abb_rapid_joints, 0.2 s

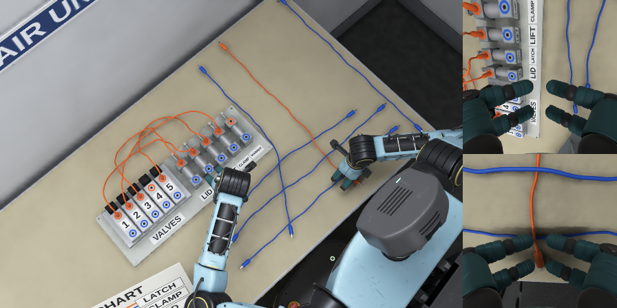R joints -24 49 -21 137 29 -90 139, 250 -231 13, 2 0 -100, -7 -100 0, 12, tips 19 -14 109, 19 14 109, -19 15 109, -19 -14 109. L joints 53 28 -63 106 48 -96 57, 479 66 144, 26 -5 -97, -96 13 -26, 13, tips 19 14 109, 19 -15 109, -19 -15 109, -19 15 109. Torso joints 809. Base. Camera 130 343 1703, 24 -22 -94, -76 -64 -4
T_ROB_R: MoveAbsJ [-23.9,48.7,-20.7,136.9,29.1,-90.0,139.2], vmax, fine, tool0;
T_ROB_R: g_MoveTo 12.5;
T_ROB_R: Set_thumb [18.6,-14.3,108.8];
T_ROB_R: Set_index [18.6,14.3,109.2];
T_ROB_R: Set_middle [-18.6,14.8,109.2];
T_ROB_R: Set_ring [-18.6,-14.2,109.0];
T_ROB_L: MoveAbsJ [53.0,27.9,-63.3,106.2,47.7,-95.6,56.7], vmax, fine, tool0;
T_ROB_L: g_MoveTo 13.2;
T_ROB_L: Set_thumb [18.6,14.4,109.4];
T_ROB_L: Set_index [18.6,-14.9,109.3];
T_ROB_L: Set_middle [-18.6,-14.9,109.2];
T_ROB_L: Set_ring [-18.6,14.9,109.3];
Set_torso [808.6];
Set_base [0.0,0.0,0.0];

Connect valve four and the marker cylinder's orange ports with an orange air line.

T_ROB_R: MoveAbsJ [-21.2,49.4,-23.6,135.8,29.5,-89.4,133.2], vmax, fine, tool0;
T_ROB_R: Set_index [18.6,14.5,109.4];
T_ROB_R: Set_middle [-18.6,15.0,109.4];
T_ROB_R: Set_ring [-18.6,-14.3,109.1];
T_ROB_L: Set_thumb [18.6,14.9,109.6];
T_ROB_L: Set_index [18.6,-14.8,109.1];
T_ROB_L: Set_middle [-18.6,-15.7,109.8];
T_ROB_L: Set_ring [-18.6,15.0,109.6];
Set_base [0.0,0.1,0.0];
